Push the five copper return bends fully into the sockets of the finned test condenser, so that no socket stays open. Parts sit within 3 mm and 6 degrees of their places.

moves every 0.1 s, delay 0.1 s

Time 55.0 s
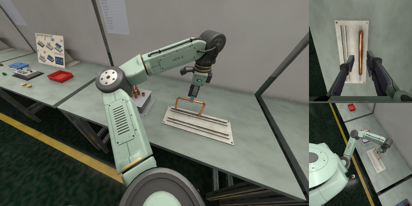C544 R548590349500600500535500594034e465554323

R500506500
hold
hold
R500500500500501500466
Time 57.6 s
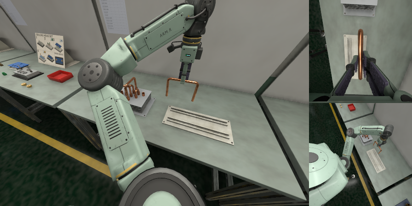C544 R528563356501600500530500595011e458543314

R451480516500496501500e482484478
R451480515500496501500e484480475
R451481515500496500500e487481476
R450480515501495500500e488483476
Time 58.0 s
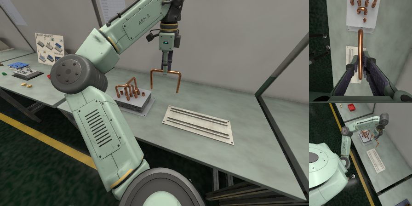C544 R507555362501600499525501597011e451536305

R449480514502495499500e489486478
R448480512504496499500e487491479
R448481510506496498500e486495481
R451483509506496498500e487498484
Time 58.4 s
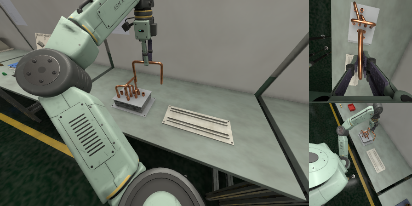C544 R486547367503600504518495598011e446532297

R453485509505496499500e491499488
R459492509503496500500e495499493
R466501510501497501500e498500497
R477513512497498502500e502502504
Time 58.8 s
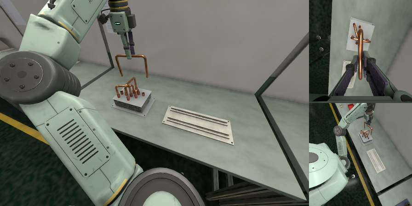C544 R468543371504600509513491599011e443531293

R487524512494499503500e505504510
R495534510493499503500e501509510
R499538507495499502500e495514507
R500537504497500501500e490516502
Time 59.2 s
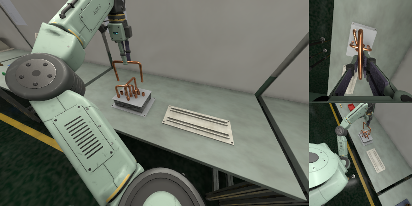C544 R465558376500600500512500599011e443535297

R500533501e488515498
R500525500
R500516499
R501507500
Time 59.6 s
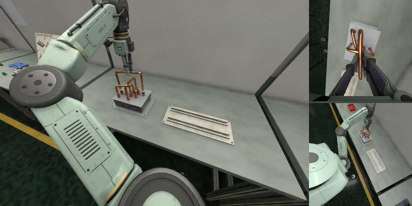C544 R465567376500600499512501599011e439540296

R500503500
hold
R500500500
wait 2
R500501500
R500502500
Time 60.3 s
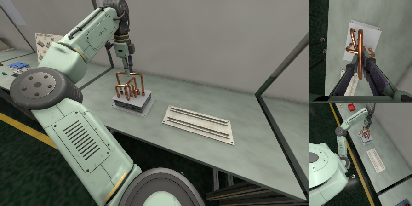C544 R465568376500600499512501599011e439541296

R500506500
R500509500
R500511500
R500511500
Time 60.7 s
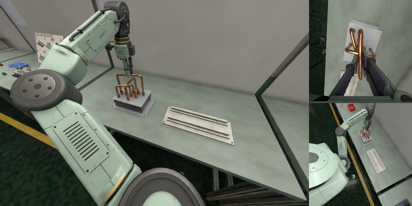C544 R465571376500600499512501599011e438543296

R500511500
R500510500e497502498
R500507500
R500503500
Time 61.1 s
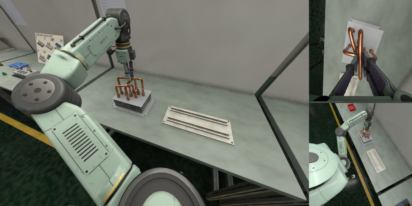C544 R465575376500600499512501599011e436544296

hold
hold
R500502500
R500501500500500501522
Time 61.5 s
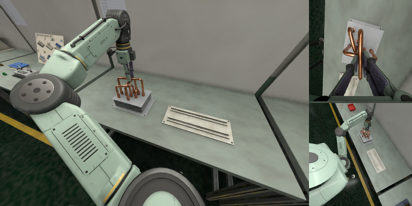C544 R465576376500600500512500599011e436544296

hold
R500500500
hold
hold
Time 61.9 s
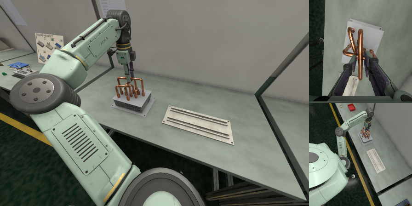C544 R465576376500600500512500599029e436544296

hold
hold
hold
R500498500
R500494500
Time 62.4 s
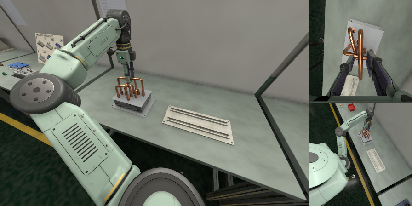C544 R465575376499600500512501599034e437544296

R500489499
R499483496
R497480491
R494481483e496490486
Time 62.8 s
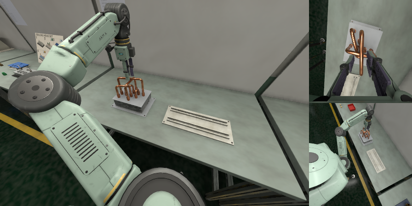C544 R464569374499600500512500599034e437541295

R490485475e490491478
R487492467e483496470
R485497462e480499465
R484501459e478503461
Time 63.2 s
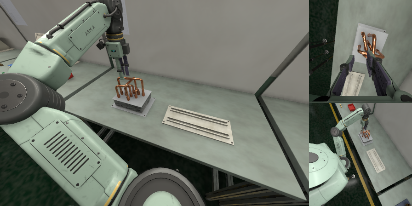C544 R459565361499600500512500599034e431539283

R485503458500500499500e478511464
R486504462e481514469
R487503467e485511472
R491502476499500500500
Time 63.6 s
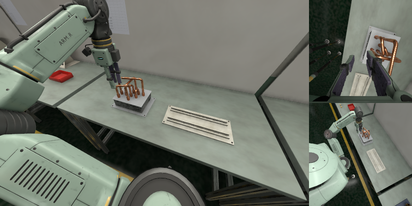C544 R453566344500600501512499599034e423543269

R494501484
R497501492
R498501496
R500500498499500500500
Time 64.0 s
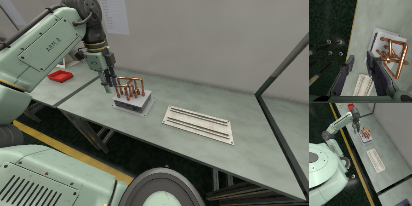C544 R451566341500600501512500599034e421544265

R500500500
hold
hold
hold
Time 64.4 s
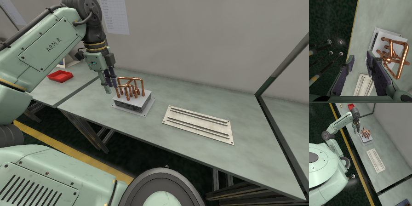C544 R451566341500600500512500599034e422544265

hold
hold
hold
hold
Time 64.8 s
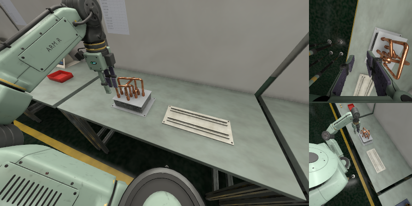C544 R451566341500600500512500599034e422544265

hold
hold
hold
hold
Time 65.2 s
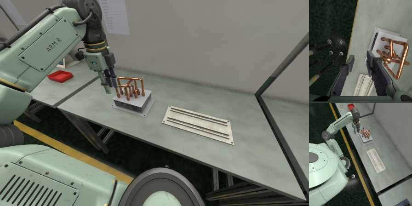C544 R451566341500600500512500599034e422544265

done
